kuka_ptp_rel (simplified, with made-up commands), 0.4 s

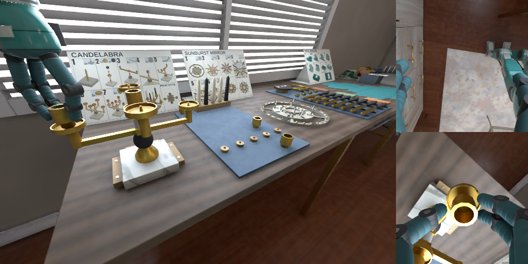R joints 95 25 -64 71 82 -95 28, 523 14 178, 0 0 -100, 80 59 0, 37, tips 0 -28 145, 12 27 147, -12 26 146. L joints 88 137 -54 120 -55 102 -77, 221 468 396, 0 0 -100, 0 -100 0, 126, tips 0 75 145, 12 -74 147, -12 -74 147. Torso joints 464. Base. Head -34 30. Camera 182 -50 277, 72 -48 -50, -56 -83 0

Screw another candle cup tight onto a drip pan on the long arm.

R: PTP_REL {A1 1.38, A2 0.43, A3 -2.02, A4 -0.50, A5 1.81, A6 1.13, A7 -47.63}
R: GRIP(37.6)
L: PTP_REL {A1 0.07, A2 0.08, A3 0.09, A4 -0.03, A5 0.06, A6 0.06, A7 -0.03}
